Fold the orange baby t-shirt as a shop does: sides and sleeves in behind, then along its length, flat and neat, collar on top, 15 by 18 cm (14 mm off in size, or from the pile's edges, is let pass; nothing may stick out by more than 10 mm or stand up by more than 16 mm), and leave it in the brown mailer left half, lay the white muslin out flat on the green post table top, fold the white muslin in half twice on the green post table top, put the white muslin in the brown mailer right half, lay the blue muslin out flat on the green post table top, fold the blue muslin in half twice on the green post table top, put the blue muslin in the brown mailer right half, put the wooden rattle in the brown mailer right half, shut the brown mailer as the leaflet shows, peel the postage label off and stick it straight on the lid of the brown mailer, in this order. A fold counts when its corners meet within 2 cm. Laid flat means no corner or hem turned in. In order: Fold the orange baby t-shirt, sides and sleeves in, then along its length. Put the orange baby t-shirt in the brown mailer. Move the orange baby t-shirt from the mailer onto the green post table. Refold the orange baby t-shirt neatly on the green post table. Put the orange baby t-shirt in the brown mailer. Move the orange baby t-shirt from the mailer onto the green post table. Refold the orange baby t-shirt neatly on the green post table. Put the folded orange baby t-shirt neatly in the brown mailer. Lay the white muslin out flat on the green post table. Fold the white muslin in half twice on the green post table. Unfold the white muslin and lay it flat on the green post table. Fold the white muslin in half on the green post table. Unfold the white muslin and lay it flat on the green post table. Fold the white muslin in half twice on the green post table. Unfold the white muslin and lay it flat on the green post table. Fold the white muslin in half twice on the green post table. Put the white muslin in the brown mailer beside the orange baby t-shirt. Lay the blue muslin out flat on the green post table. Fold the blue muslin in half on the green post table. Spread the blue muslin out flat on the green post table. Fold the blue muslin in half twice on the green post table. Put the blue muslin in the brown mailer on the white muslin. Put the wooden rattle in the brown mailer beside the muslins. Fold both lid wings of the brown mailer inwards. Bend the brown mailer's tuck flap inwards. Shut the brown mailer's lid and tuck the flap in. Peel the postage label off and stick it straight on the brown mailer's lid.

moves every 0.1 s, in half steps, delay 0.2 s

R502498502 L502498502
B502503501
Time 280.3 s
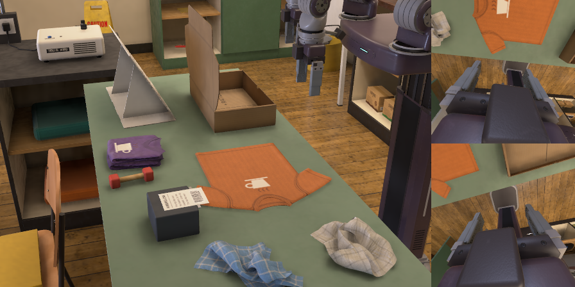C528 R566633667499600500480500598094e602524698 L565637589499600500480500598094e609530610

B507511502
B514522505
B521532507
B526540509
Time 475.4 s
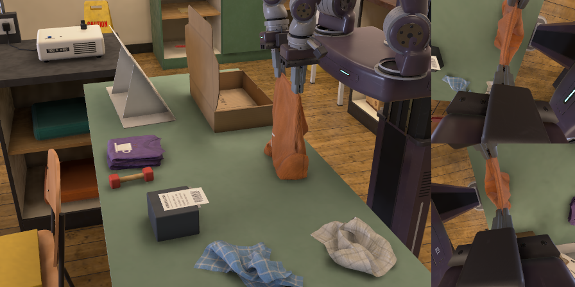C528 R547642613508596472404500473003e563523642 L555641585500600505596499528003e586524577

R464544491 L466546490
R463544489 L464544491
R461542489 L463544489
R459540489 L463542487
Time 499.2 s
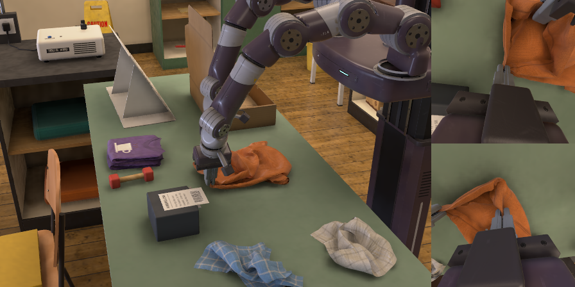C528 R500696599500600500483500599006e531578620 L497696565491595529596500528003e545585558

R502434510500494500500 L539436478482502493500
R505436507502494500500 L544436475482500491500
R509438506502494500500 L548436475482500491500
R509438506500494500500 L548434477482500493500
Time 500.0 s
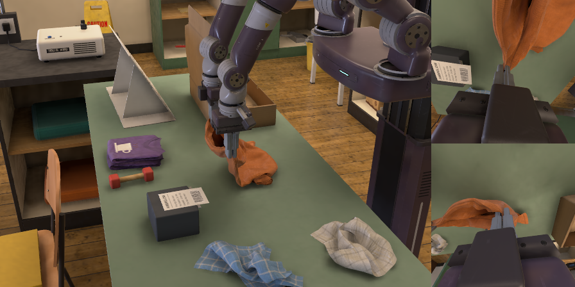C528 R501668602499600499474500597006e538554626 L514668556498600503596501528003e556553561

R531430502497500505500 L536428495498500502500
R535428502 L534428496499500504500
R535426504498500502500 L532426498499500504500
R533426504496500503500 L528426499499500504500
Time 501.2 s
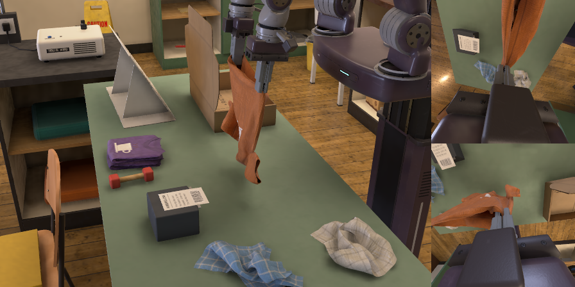C528 R517621604488599491473506596006e569521642 L531621554485599497595515527003e593520566

R504480499498500502500 L504480499500500502500
hold
R502498500500500500500
L502498502
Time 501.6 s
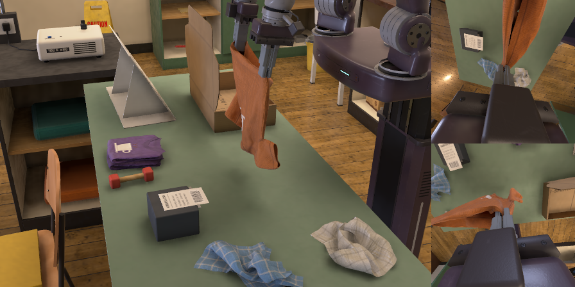C528 R518614604486598489473506596006e572519645 L532614553483599497595517527003e597518566

hold
hold
hold
hold
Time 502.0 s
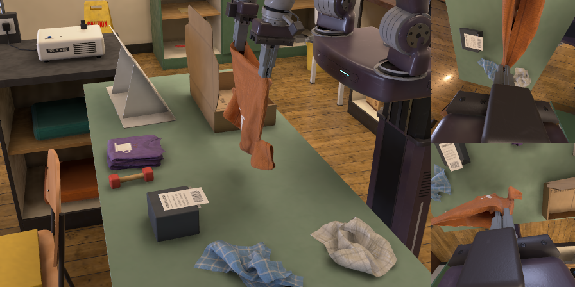C528 R518614604486598490473506596006e572519644 L532614553484599497595517527003e597518566

hold
hold
hold
hold
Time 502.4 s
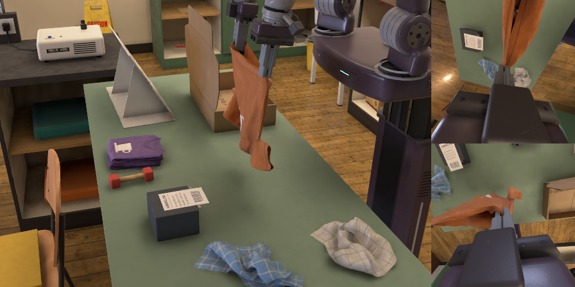C528 R518614604486598490473506596006e572519644 L532614553484599497595517527003e597518566

hold
hold
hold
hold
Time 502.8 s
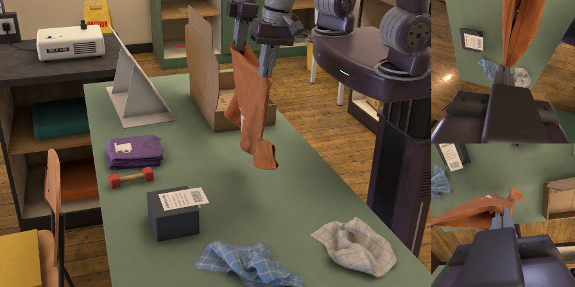C528 R518614604486598490473506596006e572519644 L532614553483599497595517527003e597518566

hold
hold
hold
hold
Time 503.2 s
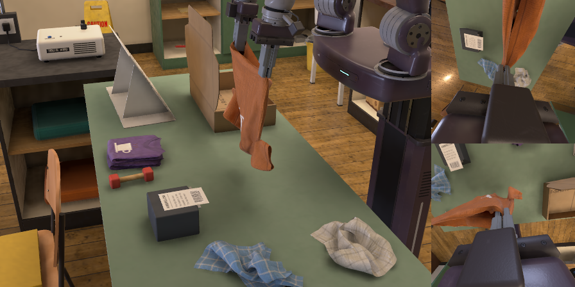C528 R518614604486598490473506596006e572519644 L532614553484599497595517527003e597518566

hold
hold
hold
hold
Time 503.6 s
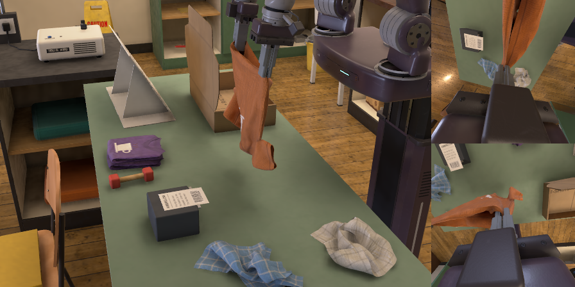C528 R518614604486598490473506596006e572519644 L532614553484599497595517527003e597518566

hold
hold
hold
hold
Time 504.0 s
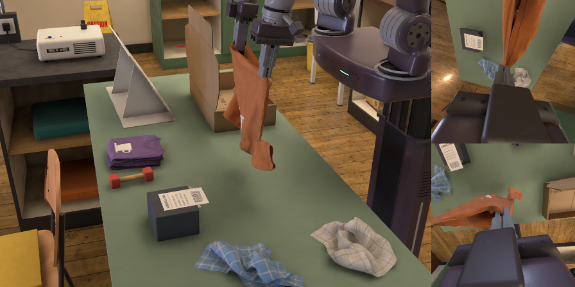C528 R518614604486598490473506596006e572519644 L532614553484599497595517527003e597518566

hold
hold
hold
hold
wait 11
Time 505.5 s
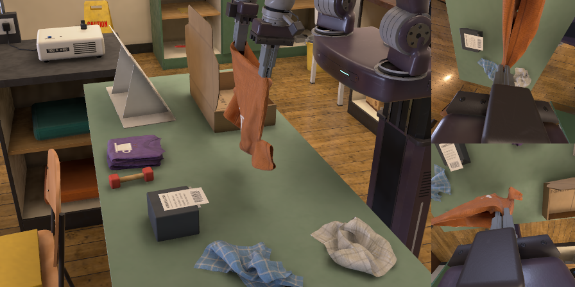C528 R518614604486598490473506596006e572519644 L532614553484599497595517527003e597518566

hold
R503498504
R501498506 L504498497
R500498508 L503498495
R500498508 L505498493
R501498508 L505498493
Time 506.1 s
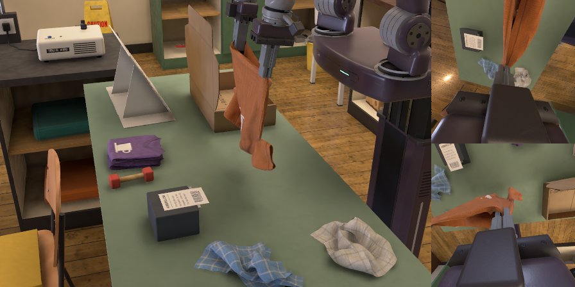C528 R517614604486598490472506596006e572519645 L532614553483599497595517527003e597518566

R502498510 L505498493
R500498510 L505498495
R500498510 L505498495
R500500510 L505498493498500500500
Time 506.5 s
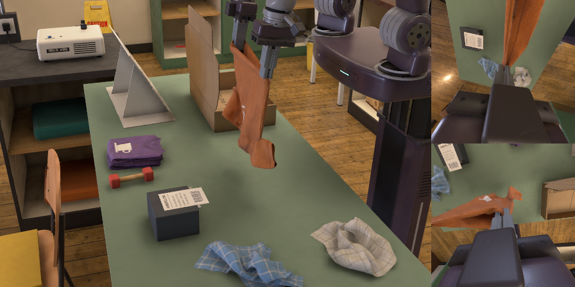C528 R517614606486598489472506596006e572519646 L533614551483599497595517527003e597518566

R500500508 L505498493
R502498500 L502498502500500500500
hold
hold
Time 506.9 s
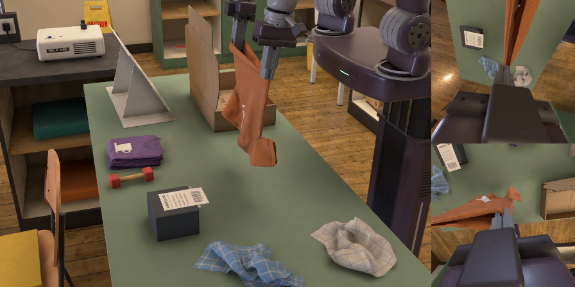C528 R517614607486598489472506596006e572519646 L533614550483599497595517527003e597518565

L502498502
hold
hold
hold
hold
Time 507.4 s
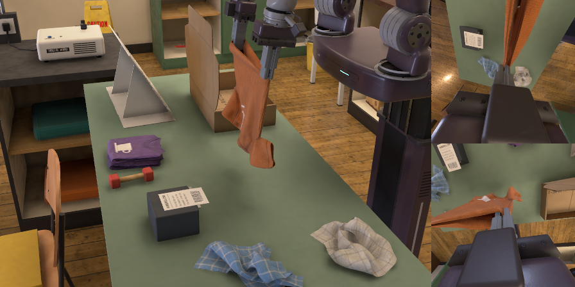C528 R517614607486598490472506596006e572519646 L533614550483599497595517527003e597518565

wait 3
B500506493
B500518478
B500531462
B501542448
B502549439
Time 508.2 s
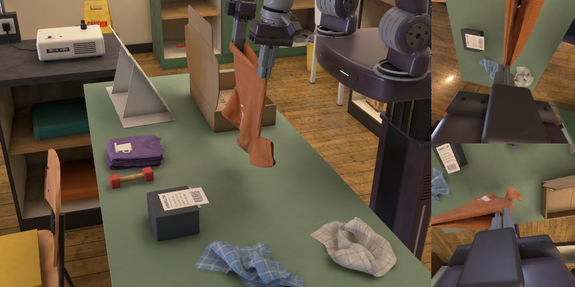C528 R518614608486598490479507597006e576519642 L530614551483599497596517521003e596518560

B502552437
B502550439
L499498504498500500500 B501543446
B501532459
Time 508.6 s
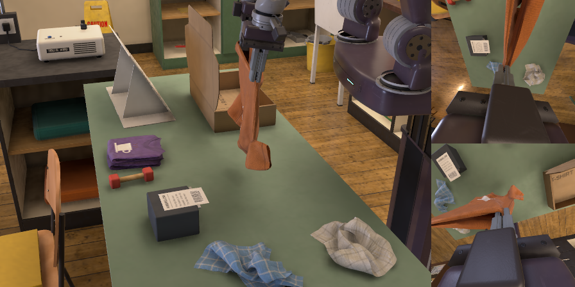C528 R522614604484598494497506600006e585519628 L523614545483599501599517503003e589518545

B500519476
hold
hold
hold
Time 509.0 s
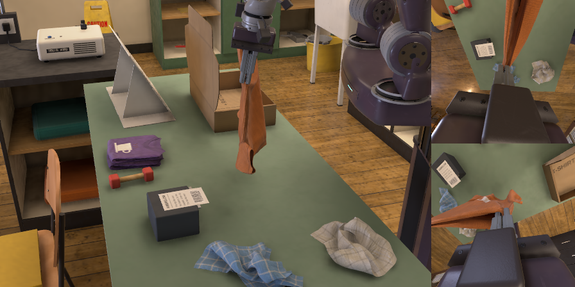C528 R523614603483598495506506600006e588519623 L519614545483599502598517495003e585518539

hold
hold
hold
hold
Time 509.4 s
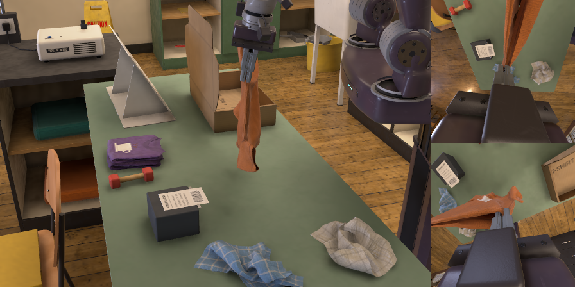C528 R523614604483598495505506600006e588519623 L520614546483599502598517495003e586518539

hold
hold
hold
R502498500
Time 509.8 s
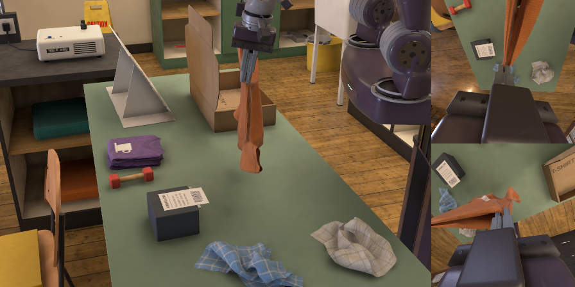C528 R523614604483598495505506600006e588519623 L520614545483599502598517495003e586518539

hold
hold
hold
hold
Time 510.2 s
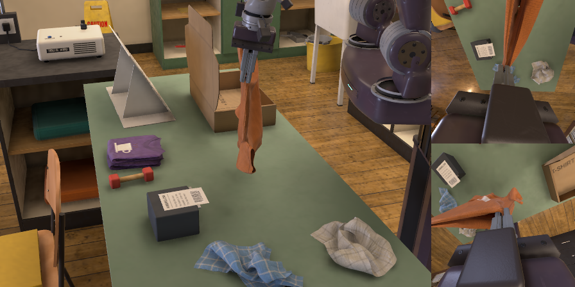C528 R523614604483598495505506600006e588519623 L520614545483599502598517495003e586518539

hold
hold
R511498492500504498500 L505498493500502500500
R519498482499506496500 L507498484500504500500
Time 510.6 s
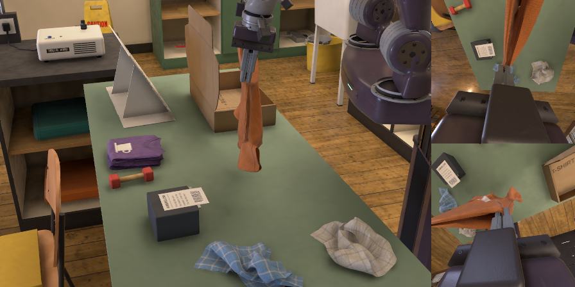C528 R523614604483598495505506600006e588519623 L520614545483599502598517495003e586518539

R527496472497508494500 L510496476498506500500
R534496463495512495500 L511496471498506500500
R539496458495514493500 L512496467498508500500
R542496455494514491500 L512496465498508500500
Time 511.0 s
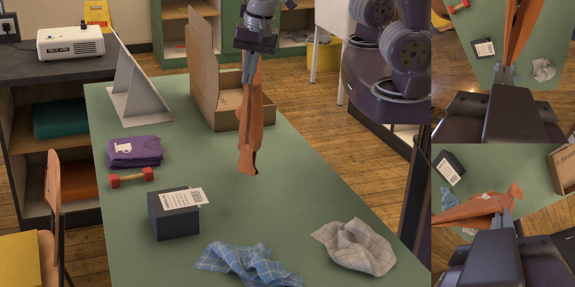C528 R528614598486599494512508599006e590518621 L521614541483599502598517491003e587518537

R542496453494516491500 L512496465496508501500
R542496451494516491500 L513496463496510501500
R544496451494516489500 L513496463498510500500
R544496453494516489500 L514496465498508500500
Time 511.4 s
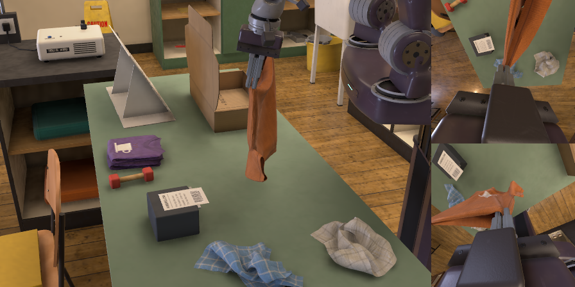C528 R537614587492599491524510596006e593518619 L523614533483598502597517484003e589517535

R544496453494514491500 L512496465498508500500
R544496451492514491500 L512494465498510500500
R544496451492516491500 L514494465496510501500
R544496453494516489500 L514496465496508501500
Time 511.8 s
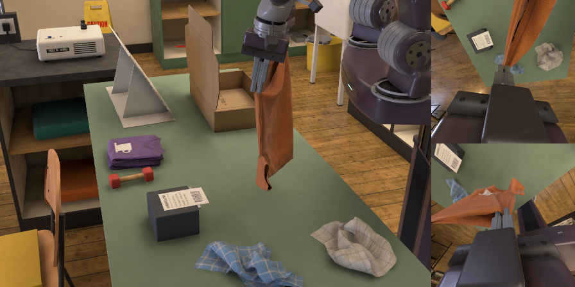C528 R546613577497599488536512592006e595518616 L526613524483598503596517477003e591517533

R544496453494516489500 L512496465498508498500
R542496451492516491500 L512496465498508498500
R542494451492514491500 L511498463498508500500
R542494453494514491500 L512496465498510500500
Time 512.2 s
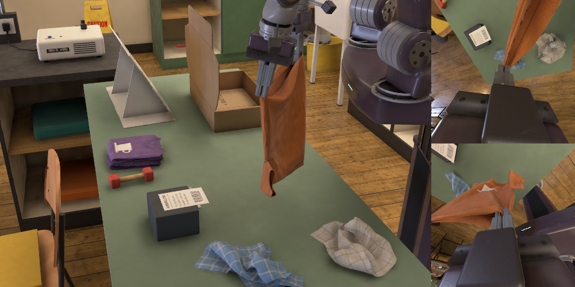C528 R555613566503599484548513587006e596518613 L528612516483599502594517471003e592517531

R539496456494514491500 L512496469496508501500
R535496461494514491500 L511496471496506501500
R529496470495510493500 L508496478498506500500
R521496480495508495500 L505496485498506500500
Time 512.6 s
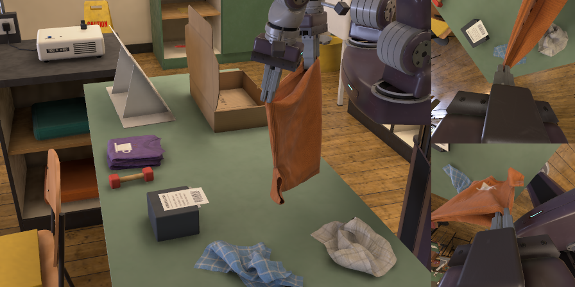C528 R563612556507598480558513581006e598518611 L530612509483599502592517465003e593517529

R512498490 L503498493
L502498500500500500500
hold
hold
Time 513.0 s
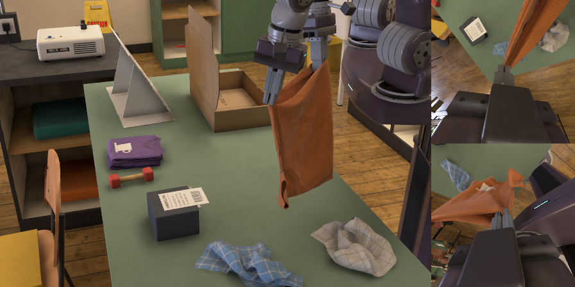C528 R566612552508597477561513579006e598518610 L531612506483599502591516462003e593517528

hold
hold
L501498504
hold
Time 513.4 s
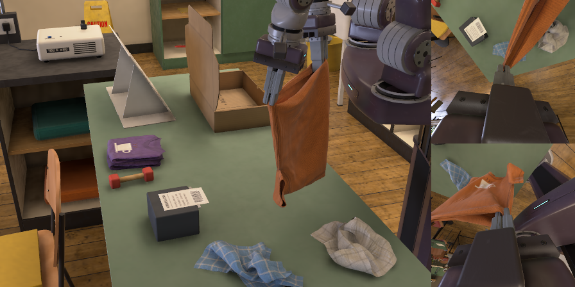C528 R566612553509597477561513579006e598518610 L531612506483599502591516463003e593517528

hold
hold
hold
hold
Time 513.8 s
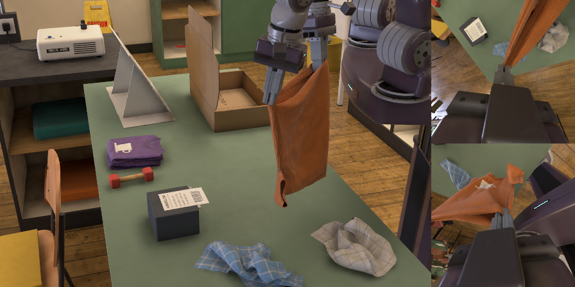C528 R566612553509597477561513579006e598518610 L531612506483599502591516463003e593517528

hold
hold
hold
hold
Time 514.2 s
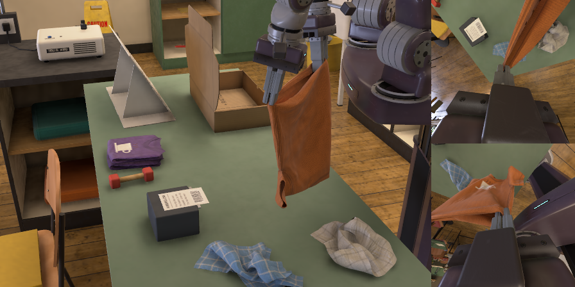C528 R566612553509597477561513579006e598518610 L531612506483599502591516463003e593517528

hold
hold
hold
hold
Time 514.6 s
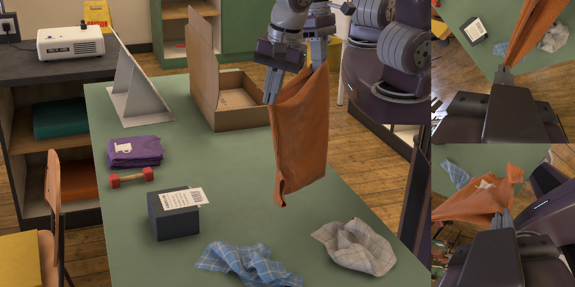C528 R566612553509597477561513579006e598518610 L531612506483599502591516463003e593517528

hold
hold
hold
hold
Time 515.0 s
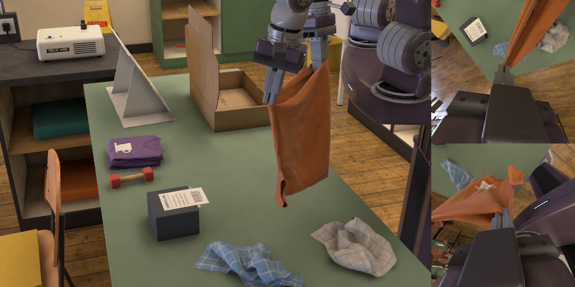C528 R566612553509597477561513579006e598518610 L531612506483599502591516463003e593517528

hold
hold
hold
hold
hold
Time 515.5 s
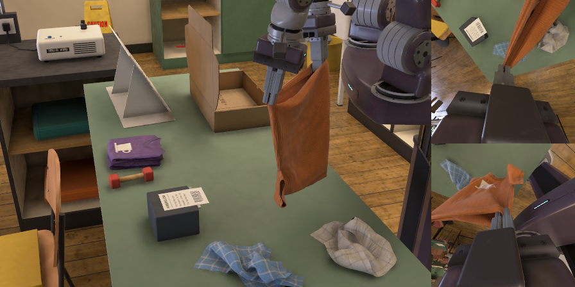C528 R566612553509597477561513579006e598518610 L531612506483599502591516463003e593517528

R502508510500502500500 L498506511498502500500
R501516516500506500500 L494516520498506498500
R500524520502508498500 L489526527498508498500
R499532525502508498500 L484532534498508498500
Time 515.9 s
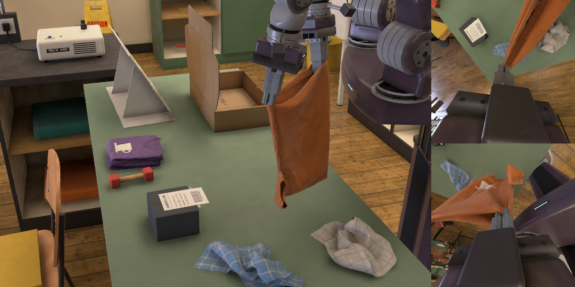C528 R566614554508597477562513577006e598518610 L530614508484599502591515461003e591517529

R499536527502510498500 L481538540500510498500
R500538531502512498500 L480538545500512498500
R498536533500512498500 L483536548497512496500
R499534537502510498500 L483534550497510496500
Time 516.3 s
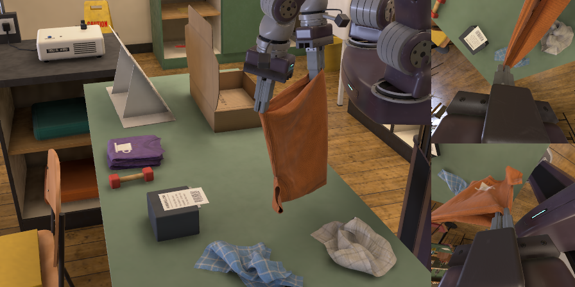C528 R565622559509597478568511573006e595520609 L526622516487599502588513454003e584520529

R499530539502510498500 L481532552499510496500
R499530539502512498500 L482530554499512496500
R499530539502512500500 L482530554499512496500
R497530539502510500500 L482530554499512496500
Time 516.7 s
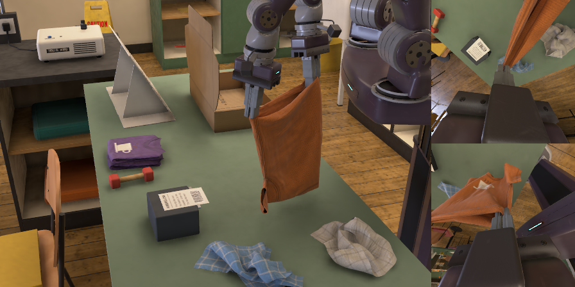C528 R564630567509597477574509567006e592521610 L521630528491600501584508446003e575524533

R497530537502510498500 L482530554499512496500
R498532535502512498500 L483532552499510496500
R498534533502512498500 L483534550500510498500
R498534533502510498500 L483534550500512498500
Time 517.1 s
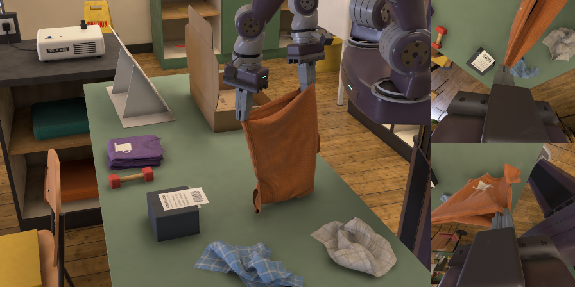C528 R563637575509597477579507560006e589523611 L517637539495600500579504439003e566529538

R498534533502510498500 L485534550500512498500
R498536533502510500500 L485536550500510498500
R498536531502510500500 L485536550500510498500
R496536531502510498500 L485536550500510498500
